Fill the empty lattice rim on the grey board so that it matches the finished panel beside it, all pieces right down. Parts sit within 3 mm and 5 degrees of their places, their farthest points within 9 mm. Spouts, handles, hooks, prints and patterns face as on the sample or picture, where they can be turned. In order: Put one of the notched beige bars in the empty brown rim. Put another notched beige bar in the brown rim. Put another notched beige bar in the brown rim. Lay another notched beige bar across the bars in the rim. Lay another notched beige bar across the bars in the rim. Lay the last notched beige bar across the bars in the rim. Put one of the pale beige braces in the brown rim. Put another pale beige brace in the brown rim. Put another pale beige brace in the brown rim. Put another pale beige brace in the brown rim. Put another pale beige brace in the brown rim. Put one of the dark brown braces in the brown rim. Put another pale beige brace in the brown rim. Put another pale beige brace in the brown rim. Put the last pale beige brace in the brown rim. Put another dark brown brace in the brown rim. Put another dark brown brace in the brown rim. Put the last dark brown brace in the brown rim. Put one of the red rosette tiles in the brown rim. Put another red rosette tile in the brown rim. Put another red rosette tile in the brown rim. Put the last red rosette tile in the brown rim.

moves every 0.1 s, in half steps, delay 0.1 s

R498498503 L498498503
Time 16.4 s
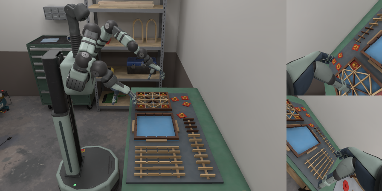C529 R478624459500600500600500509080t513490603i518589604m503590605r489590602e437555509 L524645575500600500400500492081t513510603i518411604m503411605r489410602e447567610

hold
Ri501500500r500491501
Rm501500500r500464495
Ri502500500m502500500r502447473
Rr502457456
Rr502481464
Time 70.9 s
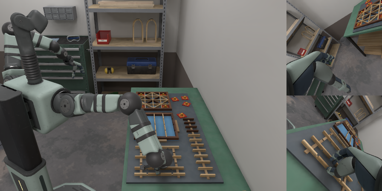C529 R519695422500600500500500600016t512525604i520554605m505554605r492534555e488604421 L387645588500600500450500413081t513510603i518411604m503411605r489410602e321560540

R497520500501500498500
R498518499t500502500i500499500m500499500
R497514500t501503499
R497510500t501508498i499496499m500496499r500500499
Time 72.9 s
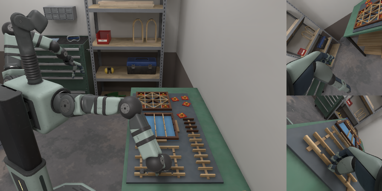C529 R519699422501600501500499600001t513532604i519546606m505546606r492534552e488606420 L387645588500600500450500413081t513510603i518411604m503411605r489410602e321560540

R498466503500502500500
R496460525500512500500r500500498
R493456548501522498500
R490468567501530498500
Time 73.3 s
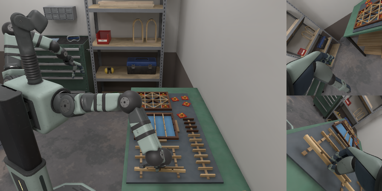C529 R518693424500600501503499600001t513532605i520546605m505546605r492534550e487601423 L387645588500600500450500413081t513510603i518411604m503411605r489410602e321560540

R489484578501536498500r500501498
R488494582500540500500
R488496585500540500500
R488498582501540498500
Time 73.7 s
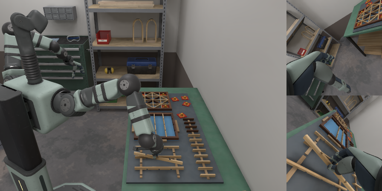C529 R516688440501600501528499596001t513532605i520546605m505546605r492534548e486589435 L387645588500600500450500413081t513510603i518411604m503411605r489410602e321560540

R487498584500540497500r500501499
R487498584498538499500
R489496584500538500500
R489496584501540498500
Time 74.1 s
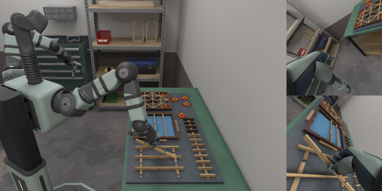C529 R514689461502600500558499582001t513532605i520546605m505546605r492535547e482580451 L387645588500600500450500413081t513510603i518411604m503411605r489410602e321560540

R488498585501540498500
R487498584501538498500
R489496584501538498500
R488496585501540498500
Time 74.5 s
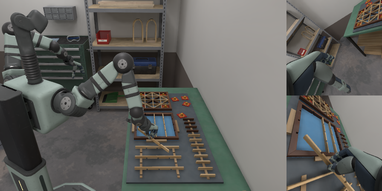C529 R512689477503600500576498564001t513532605i520546605m505546605r492536547e478577464 L387645588500600500450500413081t513510603i518411604m503411605r489410602e321560540

R487496587501540498500
R485496586501540498500
R488496585500540500500
R489498584500540500500
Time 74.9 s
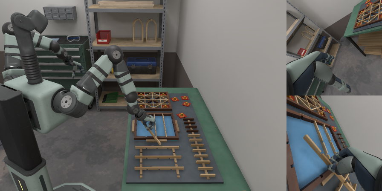C529 R509689495503600499591497540001t513532605i520546605m505546605r492536547e463576490 L387645588500600500450500413081t513510603i518411604m503411605r489410602e321560540

R489498581501540498500
R490502577501538498500
R492506568501534498500
R493512551501526498500
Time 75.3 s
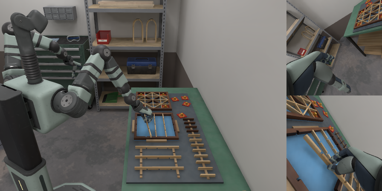C529 R507689515504600498599497510001t513532605i520546605m505546605r492536547e445582507 L387645588500600500450500413081t513510603i518411604m503411605r489410602e320560540

R496514530501516498500
R499512514500508500500t502515494r500501500
R500510503
hold
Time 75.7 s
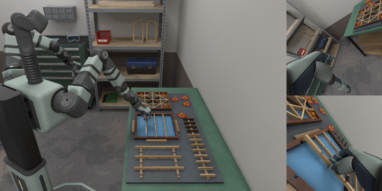C529 R506692521504600497600496499001t513532604i520546605m505546605r492536547e444586510 L387645588500600500450500413081t513510603i518411604m503411605r489410602e320560540

hold
hold
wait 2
R501498498
hold
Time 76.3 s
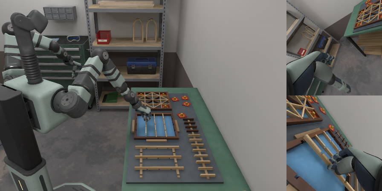C529 R506692521504600497600496499001t513532604i520546605m505546605r492536547e444586510 L387645588500600500450500413081t513510603i518411604m503411605r489410602e320560540

hold
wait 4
R497504498500498500500
R497508495499496502500
R497510495
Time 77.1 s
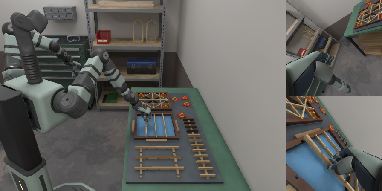C529 R506693521504600497600496500001t513532604i520546605m505546605r492536547e444587510 L387645588500600500450500413081t513510603i518411604m503411605r489410602e320560540

R498508496
R498508499
R498510499
R498510499
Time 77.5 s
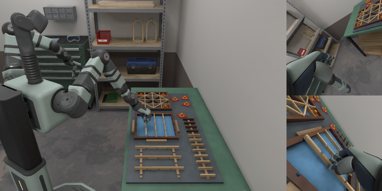C529 R506695521503600497600497501001t513532604i520546605m505546605r492536547e445588510 L387645588500600500450500413081t513510603i518411604m503411605r489410602e320560540

R501510498
hold
R500504497
hold
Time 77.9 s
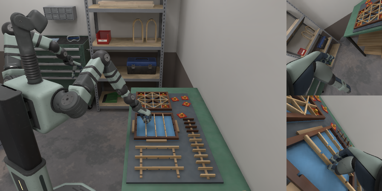C529 R506697521503600497600497501001t513532604i520546605m505546605r492536547e446589511 L387645588500600500450500413081t513510603i518411604m503411605r489410602e320560540

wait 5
R498502499
R500502500
hold
R500504500
hold
hold
R500504497
hold
hold
hold
R500506497503500500500
R500508497504500501500
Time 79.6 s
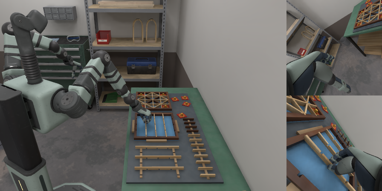C529 R506697521503600497600497501001t513532604i520546605m505546605r492536547e446590511 L387645588500600500450500413081t513510603i518411604m503411605r489410602e321560540

R500510497504500501500
hold
hold
hold
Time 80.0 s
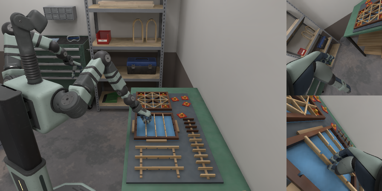C529 R506698521503600499600497501001t513532604i520546605m505545605r492536547e447590511 L387645588500600500450500413081t513510603i518411604m503411605r489410602e321560540

hold
hold
Rt503515495m499493498
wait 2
R498508499t503520491i497490495m500491495
R498514499t503522490i497489495m500490494
R498518499
R500518497m498490495
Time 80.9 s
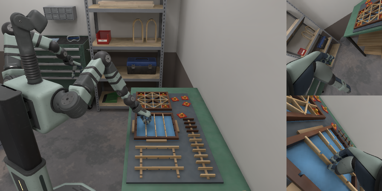C529 R506699521504600499600496501000t513532604i519545605m506545605r492536547e447591511 L386645588500600500450500413081t513510603i518411604m503411605r489410602e320560540

R501516498
R500514500
hold
hold
